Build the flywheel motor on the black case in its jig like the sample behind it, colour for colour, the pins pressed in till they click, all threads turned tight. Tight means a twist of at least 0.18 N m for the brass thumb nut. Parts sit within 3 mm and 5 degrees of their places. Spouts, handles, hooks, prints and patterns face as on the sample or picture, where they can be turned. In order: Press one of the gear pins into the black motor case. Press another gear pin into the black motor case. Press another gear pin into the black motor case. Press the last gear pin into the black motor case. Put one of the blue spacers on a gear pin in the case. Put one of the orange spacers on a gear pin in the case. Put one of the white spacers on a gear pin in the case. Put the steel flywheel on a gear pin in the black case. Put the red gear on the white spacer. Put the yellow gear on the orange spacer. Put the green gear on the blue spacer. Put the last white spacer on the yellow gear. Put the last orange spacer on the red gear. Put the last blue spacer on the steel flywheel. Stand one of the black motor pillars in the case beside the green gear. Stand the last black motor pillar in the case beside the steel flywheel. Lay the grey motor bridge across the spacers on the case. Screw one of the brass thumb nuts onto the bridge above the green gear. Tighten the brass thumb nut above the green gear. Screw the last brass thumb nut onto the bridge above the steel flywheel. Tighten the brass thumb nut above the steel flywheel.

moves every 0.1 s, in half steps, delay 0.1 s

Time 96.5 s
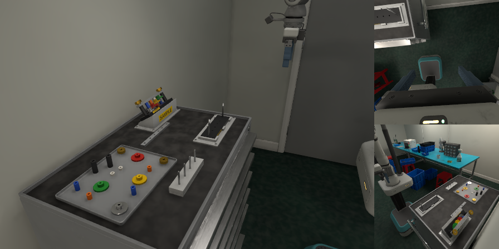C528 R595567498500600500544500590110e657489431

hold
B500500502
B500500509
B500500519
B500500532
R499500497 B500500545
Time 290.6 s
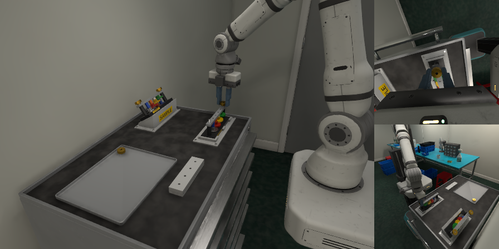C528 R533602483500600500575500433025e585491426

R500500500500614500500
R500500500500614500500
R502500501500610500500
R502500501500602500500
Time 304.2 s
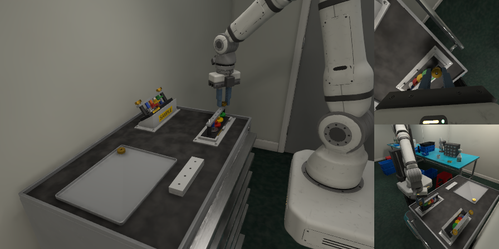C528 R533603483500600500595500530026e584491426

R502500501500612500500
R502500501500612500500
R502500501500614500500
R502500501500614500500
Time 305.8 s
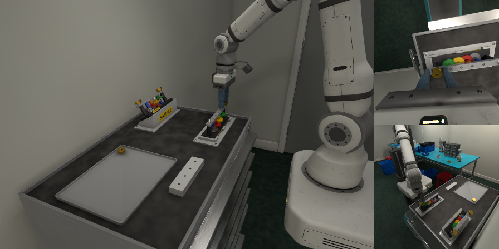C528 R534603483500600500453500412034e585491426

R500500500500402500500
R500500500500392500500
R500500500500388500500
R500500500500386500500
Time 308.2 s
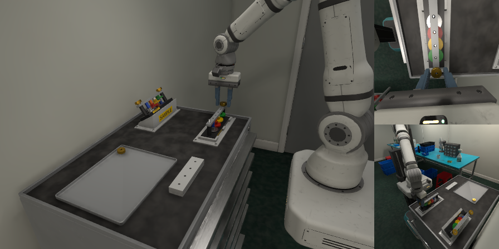C528 R533603483500600500404500530034e584491426

R502500501500396500500
R500500500500410500500
R498500499500444500500
hold
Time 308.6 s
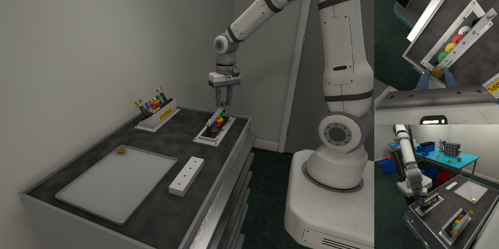C528 R533603483500600500408500461034e584491426

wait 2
R502498501500500500466
hold
R501500498
hold
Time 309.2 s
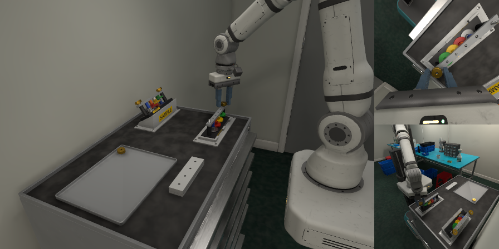C528 R534603483500600500410500457031e585491426

hold
hold
R502500501500518500500
R502500501500548500500
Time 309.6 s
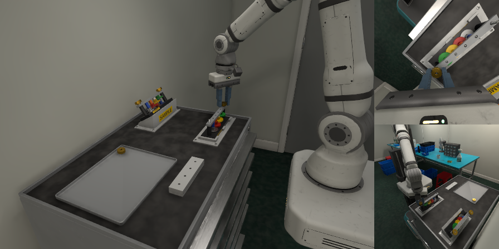C528 R533603483500600500410500457026e585491426

R502500501500576500500
R502500501500594500500
R500500500500602500500
R500502500500604500500
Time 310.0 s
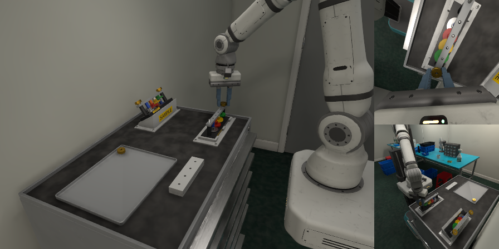C528 R533603483500600501400500505026e585491426

R500502500500604500500
R500500500500604500500
R500500500500604500500
R500502500500604500500
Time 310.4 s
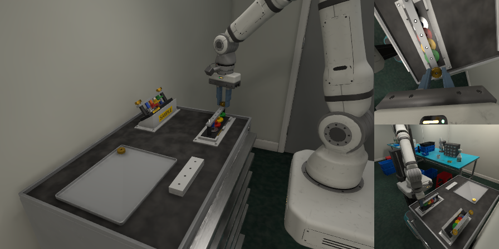C528 R533603483500600500432500573026e584491426

R500502500500606500500
R500502500500606500500
R500502500500604500500
R500502500502604501500
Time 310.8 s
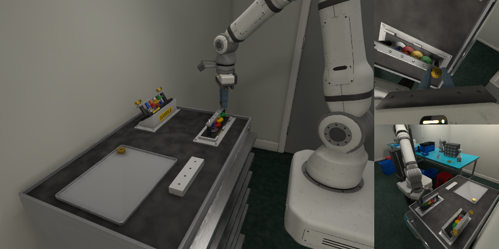C528 R533603483500600500502500600026e584491426

R500502500502604501500
R500502500500604500500
R500502500500600500500
R500502500500590500500
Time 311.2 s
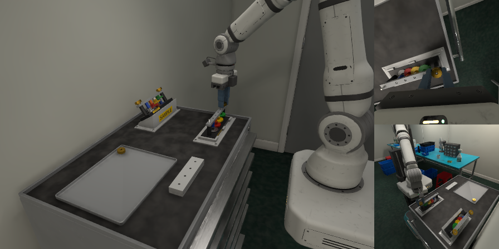C528 R533603483500600500570500571026e584491426

R499502502500574500500
R501502503500556500500
R501502503500540500500
R501502503500526500500
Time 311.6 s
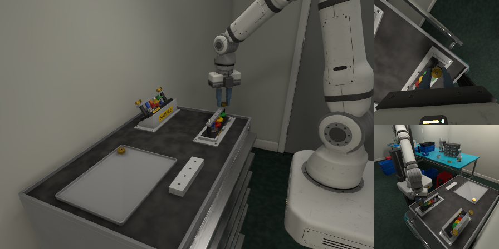C528 R533603483500600500597500524026e584491426

R501502503500518500500
R501502503500512500500
R501502503500508500500
hold
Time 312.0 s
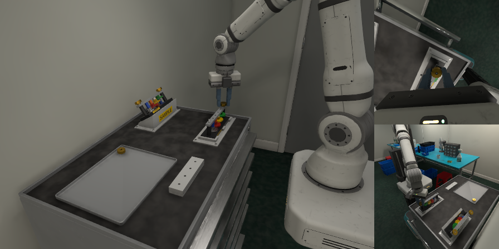C528 R533603483500600500600500509026e584491426

hold
R500500500500500500500
hold
hold
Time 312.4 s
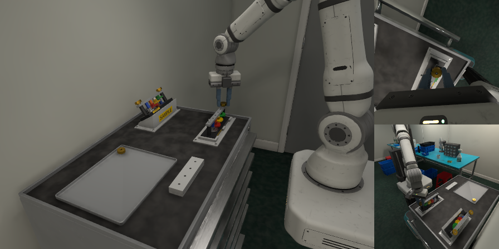C528 R533603483500600500600500508026e584491426

hold
R500500500500500500510
R500500500500500500509
hold
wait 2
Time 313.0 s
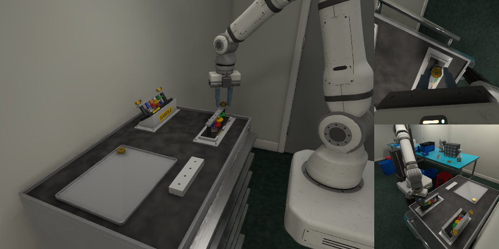C528 R533603483500600500600500508035e584491426

hold
R502484501
R498468499
R484454491
R465454479
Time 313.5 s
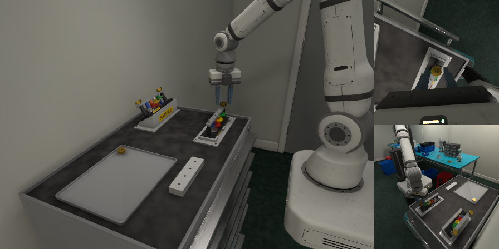C528 R533600483500600500600500508035e586491425

R438470462500492500500
R417492449500482500500
R408510444500474500500
R408518444500468500500
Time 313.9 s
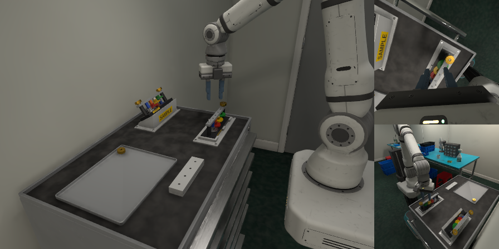C528 R521593475500600501599500514035e583491422

R410520445499466502500
R410522445499464502500
R412522448499464502500
R413520448500464500500
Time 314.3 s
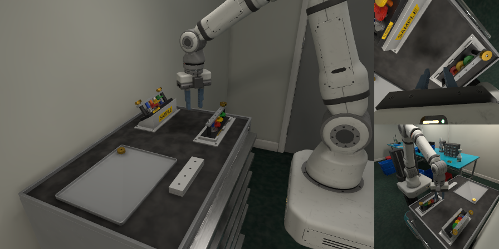C528 R502597464500600501593500537035e572494423

R416520447500464500500
R416520447499462502500
R415520449499462502500
R415520449499464502500
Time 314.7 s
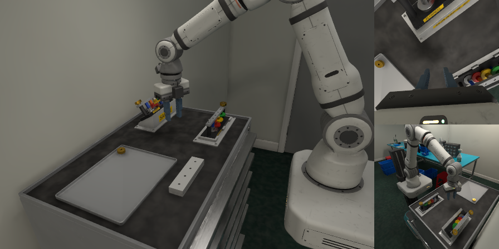C528 R484602453500600501579499561035e559499422

R413522448500464500500
R412522446500466500500
R410522445500468500500
R410522445499470502500
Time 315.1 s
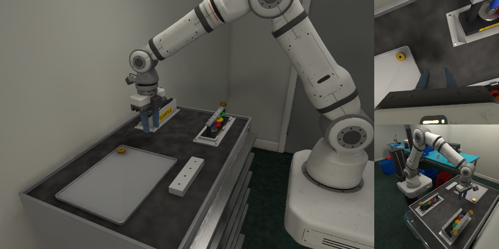C528 R465606442500600501560499580035e545507420

R417524449499476502500
R428524455497482501500
R449522468499490502500
R470518482500496500500
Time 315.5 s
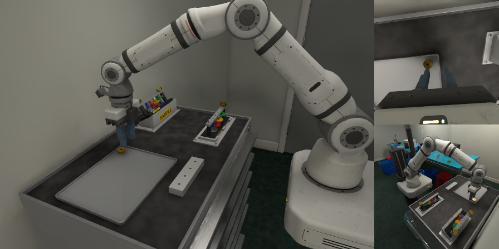C528 R447611431500600501545500589035e532518416

R488508492
hold
R502500501
hold
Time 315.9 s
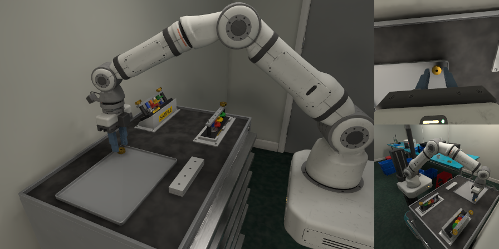C528 R443613429500600501543499590035e528522415

hold
hold
R501506498
R503514499
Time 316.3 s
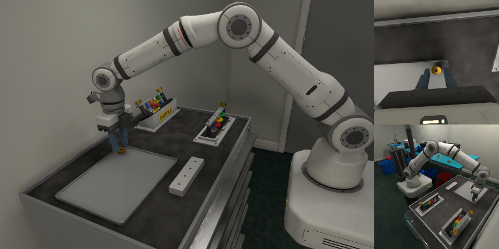C528 R443614429500600501543500590035e529522416

R503518499
R500514500
R500510500
hold
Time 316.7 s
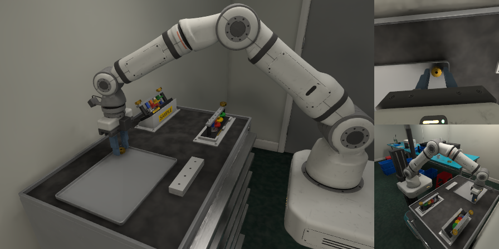C528 R443617429500600501543499590035e528523416

hold
R500500500500500500465
R500500500
hold
hold
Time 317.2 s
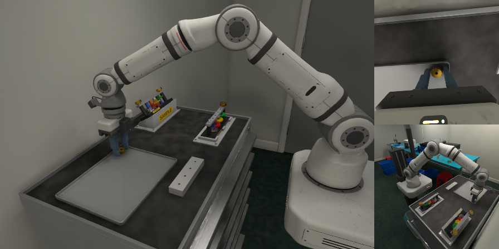C528 R443618429500600501543499590032e528523416

hold
hold
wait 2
R502484501
R508468502
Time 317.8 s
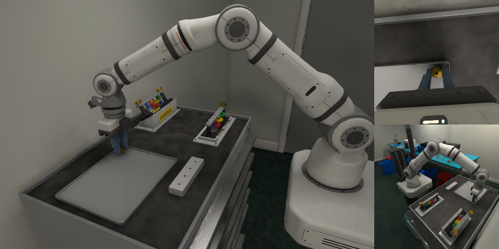C528 R443617429500600501543499590026e528523416

R531456508499492502500
R555458513500484500500
R564464518500474500500
R564474518500466500500
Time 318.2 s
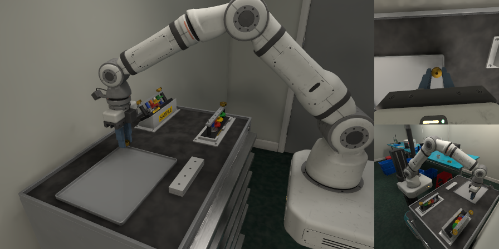C528 R449610430499600500538500593026e534516416

R560482516501464498500
R556486515501464498500
R552488514500464500500
R552490514500464500500
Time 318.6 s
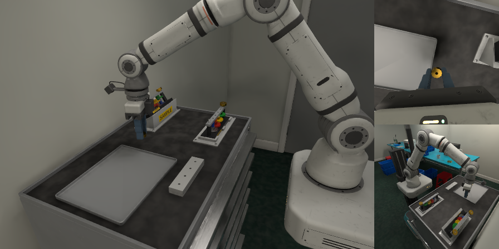C528 R462606434500600501513500599026e544508416

R550488513500462500500
R546490512501462498500
R546490512501464498500
R546490512500464500500
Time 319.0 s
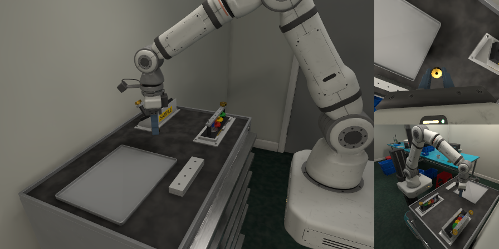C528 R473604436499600500485500599026e553502417

R546488512500464500500
R546490512500464500500
R546490514500464500500
R546490512501464498500
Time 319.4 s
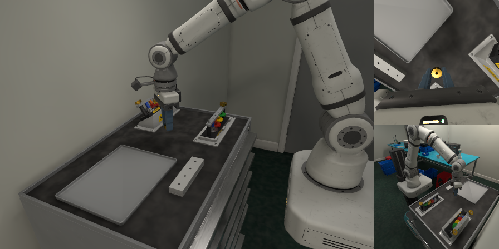C528 R483602439499600500460499591026e561498417

R546490512501464498500
R548490513500464500500
R550488513500464500500
R554488515500464500500
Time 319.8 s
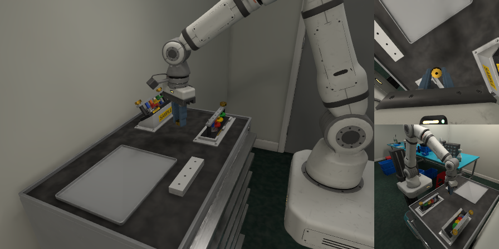C528 R493600442499600500437500577026e569494416

R556490515500462500500
R558490516501462498500
R564490518503464499500
R566494518500468500500
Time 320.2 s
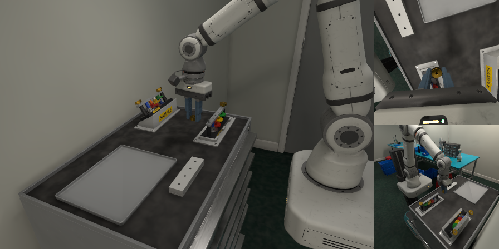C528 R505598445499600500418500557026e578491415

R554498515500480500500
R535504509
R516504503
hold
